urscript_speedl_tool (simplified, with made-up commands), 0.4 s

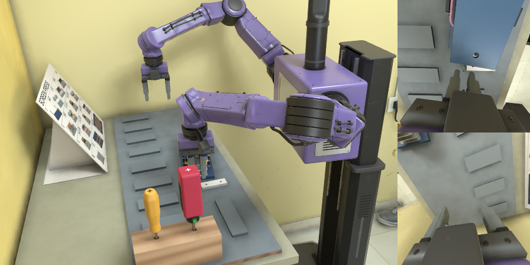R -185 518 1361, 0 100 0, -100 0 -9, 70. L -39 594 934, 0 100 0, 100 0 9, 19. Base. Camera 662, -3 45 89, 100 6 0

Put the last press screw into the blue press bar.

right: speedl(in_tool([0.000, 0.000, 0.000, 0.00, 0.00, 0.00]), a=5)
right: rq_move(66)
left: speedl(in_tool([-0.001, -0.001, 0.016, 0.00, 0.00, 0.00]), a=5)
left: rq_move(204)
set_base([0.000, 0.000, 0.000])
